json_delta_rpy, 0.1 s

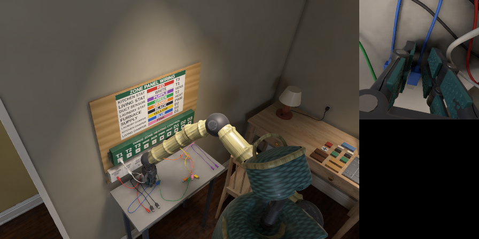R 723 239 20, 6 -5 -100, 79 61 1, 22. Camera -235 454 1332, 72 -29 -63, -34 -94 5

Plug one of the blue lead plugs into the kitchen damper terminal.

{"arm": {"position": {"x": 0.1, "y": 0.6, "z": 0.1}, "grip": 0.00}}
